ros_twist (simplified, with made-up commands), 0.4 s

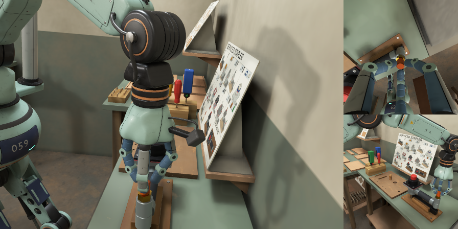R 592 -201 178, 0 0 -100, -69 -73 0, 21, tips 0 -19 146, 16 9 146, -16 9 146. Base. Camera 747 -570 466, -28 89 -37, 94 33 8

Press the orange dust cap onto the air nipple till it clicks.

twist: {linear: {x: -0.067, y: 0.022, z: 0.126}, angular: {x: 0.00, y: 0.00, z: 0.00}}
gripper: {position: 0.025}
thumb: {thumb_x: 0.000, thumb_y: -0.005, thumb_z: 0.000}
index: {index_x: 0.002, index_y: 0.001, index_z: 0.000}
middle: {middle_x: -0.003, middle_y: 0.001, middle_z: -0.001}
cmd_vel: {linear: {x: 0.000, y: 0.000}, angular: {z: 0.000}}
